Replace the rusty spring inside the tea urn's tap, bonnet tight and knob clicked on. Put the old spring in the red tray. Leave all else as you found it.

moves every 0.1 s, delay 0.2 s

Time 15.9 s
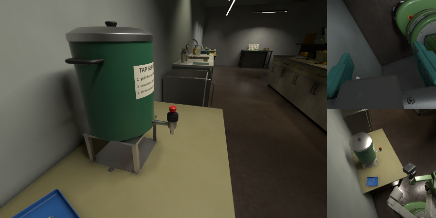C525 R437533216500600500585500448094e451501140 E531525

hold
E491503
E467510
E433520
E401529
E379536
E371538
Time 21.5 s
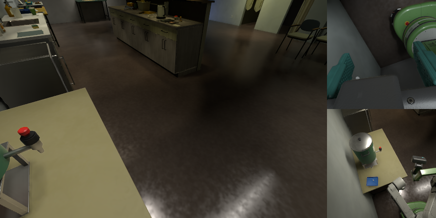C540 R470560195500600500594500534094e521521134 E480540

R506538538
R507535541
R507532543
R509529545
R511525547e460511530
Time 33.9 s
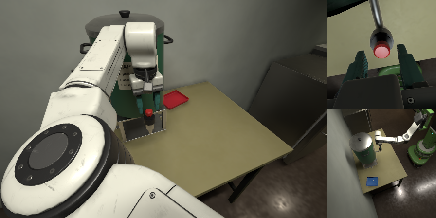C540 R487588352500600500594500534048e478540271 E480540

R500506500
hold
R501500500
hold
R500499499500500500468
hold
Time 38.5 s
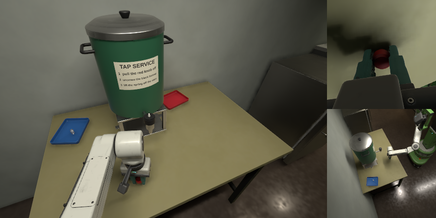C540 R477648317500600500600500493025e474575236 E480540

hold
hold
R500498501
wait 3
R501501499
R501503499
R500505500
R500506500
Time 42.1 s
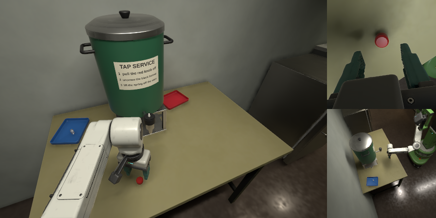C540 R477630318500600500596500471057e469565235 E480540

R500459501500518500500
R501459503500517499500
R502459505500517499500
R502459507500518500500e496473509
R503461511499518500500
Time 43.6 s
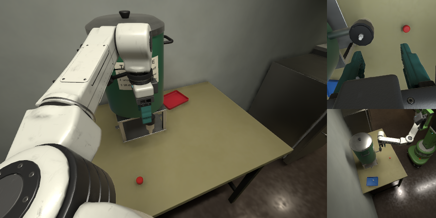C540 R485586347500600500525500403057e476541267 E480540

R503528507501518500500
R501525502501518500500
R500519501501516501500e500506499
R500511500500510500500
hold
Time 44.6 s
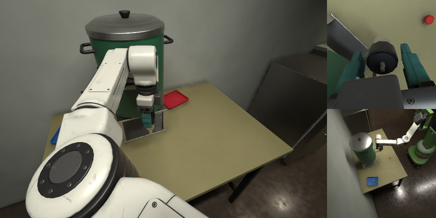C540 R487600353500600500486500401057e478546271 E480540

hold
hold
hold
hold
hold
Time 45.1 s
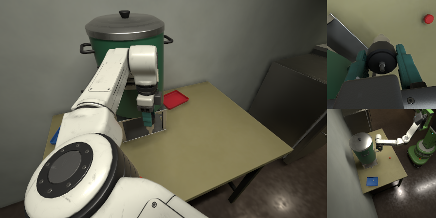C540 R487600353500600500486500401043e478546271 E480540

R500500500500498500500
R500500500500495500500
R500500500501491500500
R500500500501486500500
R500500500500481500500
R500500500500474500500
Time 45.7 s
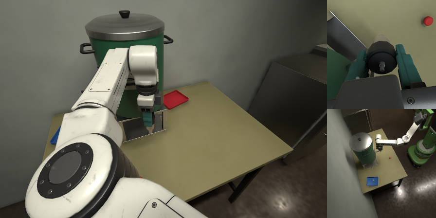C540 R487600353500600500495500400043e479547271 E480540

R500500500501467500500
R500500500501461500500e499501498
R500500500500455500500
R500500500500451500500
R500500500500449500500
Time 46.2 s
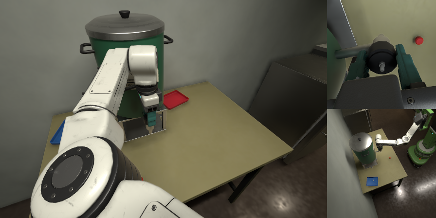C540 R487600353500600500551500414043e479548271 E480540

R500500500500448500500e500502498
R500499500500447500500
R500499500500447500500
R500499500500447500500
R500499500500448500500
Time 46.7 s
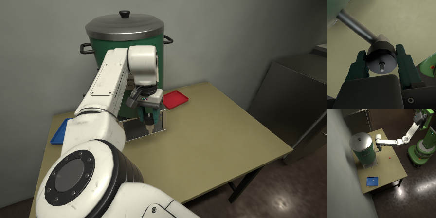C540 R487600353500600500600500494043e479551271 E480540

R500499500500448500500e501504500
R500499500500447500500
R500499500500447500500
R500499500500448500500e502505501
R501499500500448500500
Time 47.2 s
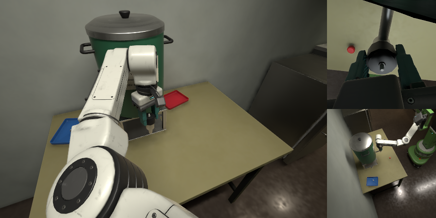C540 R487600353500600500560500580043e480554271 E480540

R500499500500447500500
R500499500500447500500e502505501
R500499500500448500500
R501499500500448500500
R501499500500447500500e503505502
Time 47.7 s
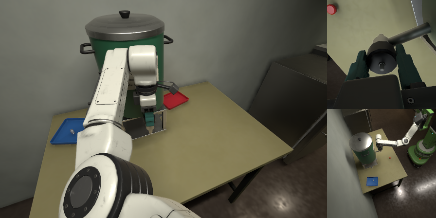C540 R487600353500600500467500594043e482557271 E480540

R501499500500454500500
R500499500500465500500
R500499500500477499500
hold
hold
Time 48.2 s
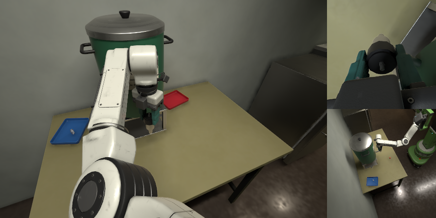C540 R487600353500600500409500541043e483560272 E480540

R501499500500500500500
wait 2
R500499500500501500510
R500499499500502499500
R500499499500503499500
R500499500500504500500
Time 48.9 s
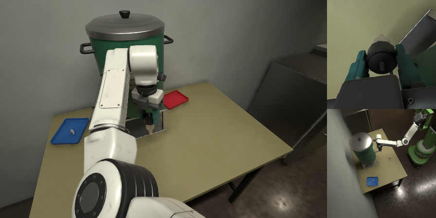C540 R487600353500600500407500537043e483561272 E480540

R500500500500508500500
R501500500500512500500
R500500499500520500500
R500500500500530500500e497493499
R500499500500540500500
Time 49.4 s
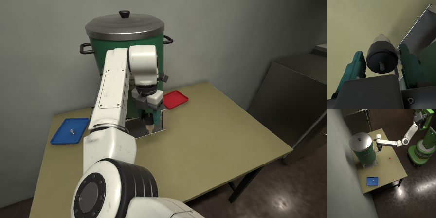C540 R487600353500600500414500552053e483560272 E480540

R500499499500547500500
R500500500500551500500
R500500500500552500500e497492501
R500500500500552500500
R500499500500552500500
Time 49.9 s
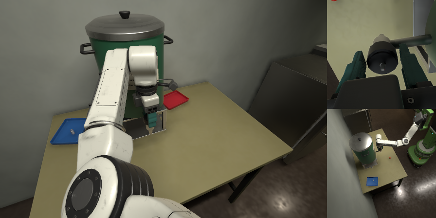C540 R487600353500600500480500598053e481556271 E480540

R501499500500551500500e498493500
R500499499500551500500
R499500499500552500500
R500500500500552500500e498493500
R501500500500552500500
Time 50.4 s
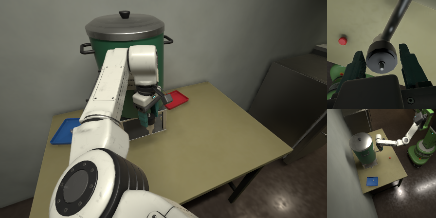C540 R487600352500600500569500572053e480553271 E480540

R500499500500552500500
R500499500500552500500e498493500
R501499500500552500500
R500500499500551501500
R500500500500551500500
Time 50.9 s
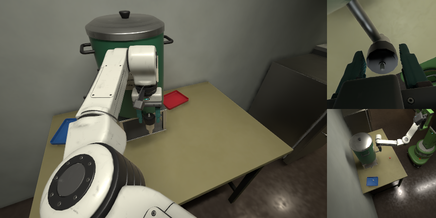C540 R487600353500600500598500482053e479549271 E480540

R500499500500552500500e499494500
R500499500500552500500
R500499500500552500500
R501501500500550500500e499496500
R501500500500541500500
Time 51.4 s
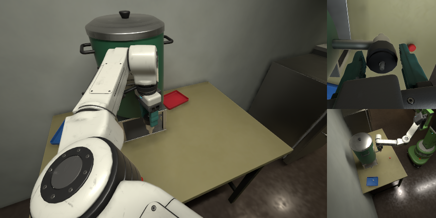C540 R487600353500600500541500409053e479548271 E480540

R500499500501529500500
R500499500500515500500
R500500499500505500500
hold
hold
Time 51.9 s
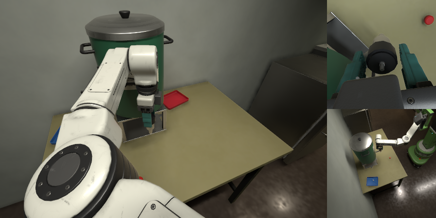C540 R487600353500600500487500401053e478547271 E480540

R500499500500499500477
R500499500500498500500
R500499500500497500500
R500500500500495500500
R500500499500492500500
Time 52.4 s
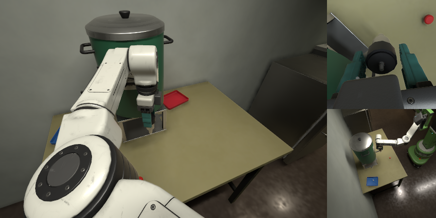C540 R487600352500600500488500401046e478547270 E480540

R500500499500488500500
R500500499500480500500e500500501
R500500500500470500500
R500500500500460499500
R500500500500452500500e501502501
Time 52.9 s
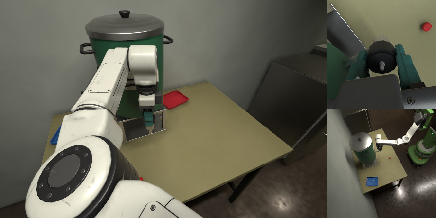C540 R487600353500600500514500401042e478547271 E480540

R500500499500449500500
R500500499500448499500
R500500499500448500500e501504501
R500500500500448500500
R500500500500448500500
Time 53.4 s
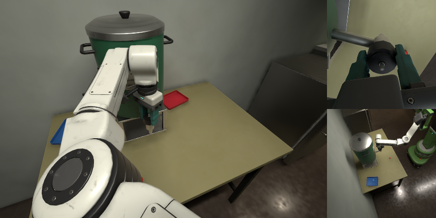C540 R487600353500600500587500450042e479549271 E480540

R500500500500448500500e501505499
R500500499500448500500
R500500499500448500500
R500500499500449500500e501505500
R500500500500449500500
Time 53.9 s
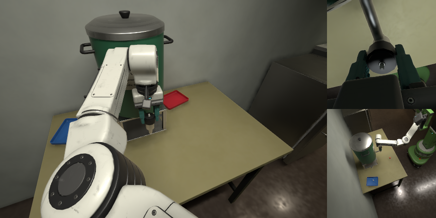C540 R487600353500600500590500544042e480552271 E480540

R500500500500448500500
R500500499500448500500e501505499
R500500499500448500500
R500500499500448500500
R500500499500448500500
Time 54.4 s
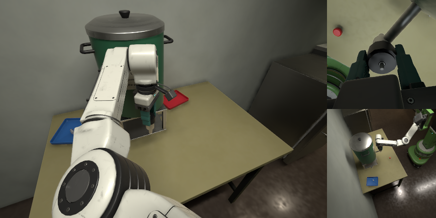C540 R487600353500600500515500599042e481555271 E480540

R500500500500448500500e502504501
R500500500500448500500
R500500499500450500500
R500500499500459500500
R500500499500471500500
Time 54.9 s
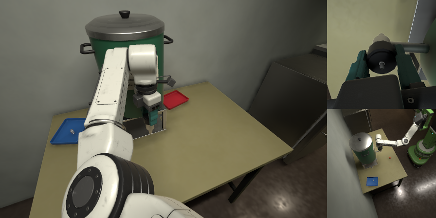C540 R487600353500600500426500568042e482559272 E480540

R500500499500484500500
hold
hold
R500500500500501500512
R500500500500502500500
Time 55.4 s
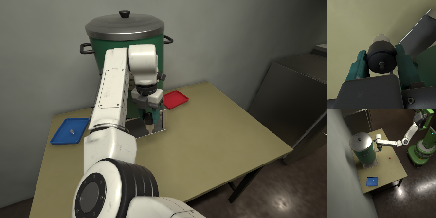C540 R487600353500600500407500536042e483560272 E480540

R500500500500503500500
R500500500500505500500
R500500500500508500500
R500499500500512500500e498495499
R500499499500521500500
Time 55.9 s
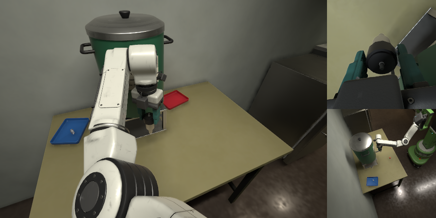C540 R487600353500600500409500542054e483560272 E480540

R500499499500530500500
R500500500500540500500
R500500500500547500500e496492499
R500499500500551500500
R500499500500552500500
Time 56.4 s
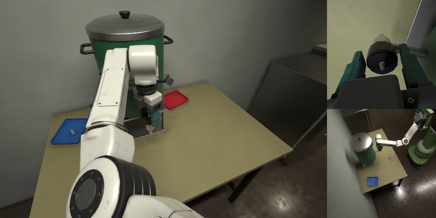C540 R487600353500600500444500583054e482557272 E480540

R501499500500552500500
R500500500500552500500e497491499
R500500500500552500500
R500499500500551500500
R501500500500551500500
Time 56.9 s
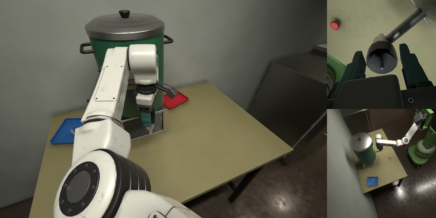C540 R487600353500600500537500593054e480553271 E480540

R500500500500552500500e498494499
R500500499500552500500
R500499499500552500500
R500499500500552500500e498494499
R500499501500551500500
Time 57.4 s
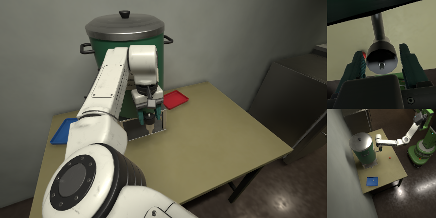C540 R487600352500600500598500521054e479551271 E480540

R500500500500551500500
R501499500500552500500e499495500
R500499500500552500500
R500500500500552500500
R501500499500552500500e498494499
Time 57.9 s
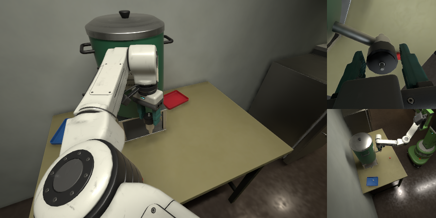C540 R487600353500600500573500431054e479548271 E480540

R501499499500550500500
R500499500500541500500
R500500500500529500500
R500500500500515500500
R500500500500505500500
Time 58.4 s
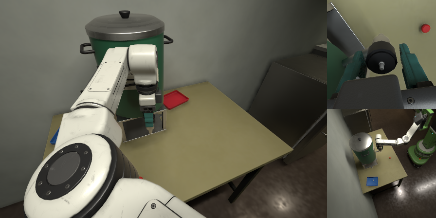C540 R487600353500600500495500400054e478546271 E480540

hold
hold
R500499500500499500477
R500499500500498500500
R500500500500497500500
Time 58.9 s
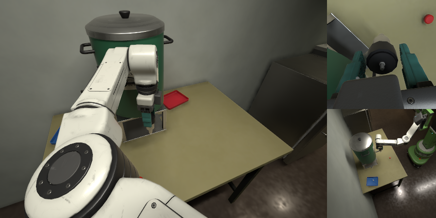C540 R487600353500600500487500401054e478546271 E480540

R500500500500495500500
R500500500500492500500
R500499499500488500500
R500499500500480500500e499498498
R500499500500471500500
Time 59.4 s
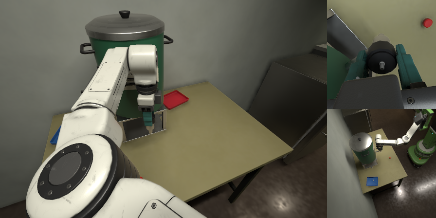C540 R487600353500600500500500400043e479547271 E480540

R500499500500460500500
R500499500500452500500
R500499500500449500500e501503500
R500499500500448500500
R500499500500448500500
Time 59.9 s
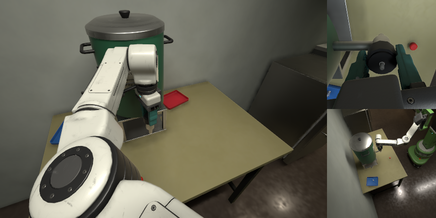C540 R487600353500600500569500427043e479548271 E480540

R500499500500448500500e501504501
R500499500500448500500
R500499500500448500500
R500499500500449500500e501503500
R500499500500449500500
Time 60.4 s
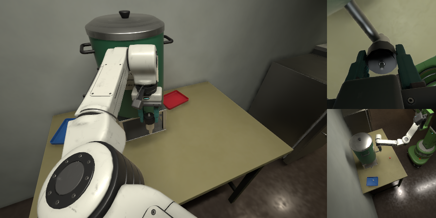C540 R487600353500600500599500516043e479551271 E480540

R500499500500448500500
R500499500500448500500
R500499500500448500500e501503501
R500499500500448500500
R500499500500448500500
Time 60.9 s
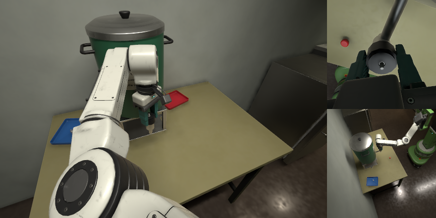C540 R487600353500600500542500591043e480554271 E480540

R500499500500448500500
R500499500500448500500e502504501
R500499500500448500500
R500499500500448500500
R500499500500450500500
